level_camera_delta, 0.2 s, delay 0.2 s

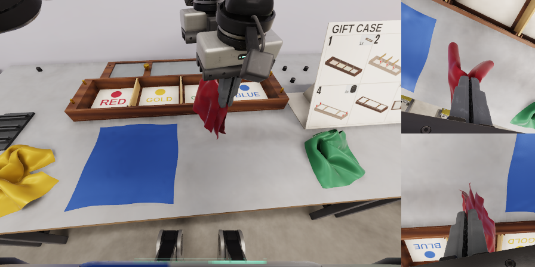R 50 208 248, -3 99 10, -97 0 -26, 3. L 23 208 350, 3 99 -10, 97 0 26, 2. Base. Head 0 52. Camera 412, 0 79 61, 100 0 0

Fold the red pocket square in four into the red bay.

R499500500500500500498 L501500499500500500499 B511500553 E501500
